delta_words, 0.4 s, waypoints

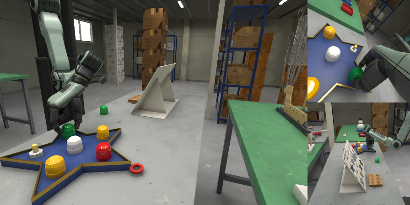R -308 270 566, 1 100 -1, -69 0 -72, 23, tips 20 27 149, 20 84 150, 8 54 75, -13 52 67. Base. Camera 330, 1 28 96, 100 -3 0

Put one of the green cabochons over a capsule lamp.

R right 1 ccw 13 tipleft 1 open 2t500498500i500502499m500500500r500500500 B500500500
